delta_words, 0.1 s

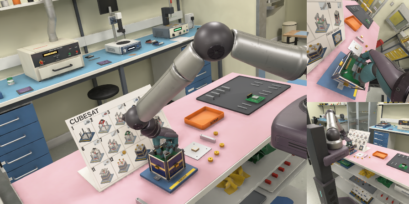R -41 622 911, 0 100 0, 71 0 70, 22, tips 15 28 124, 24 65 125, 6 65 125, -10 40 64, -21 39 58. Base. Camera 1585, -6 41 91, 99 14 0

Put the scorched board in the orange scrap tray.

R up 6 close 16t502520493i499490497m499490497r500500497l501501498 B500500500
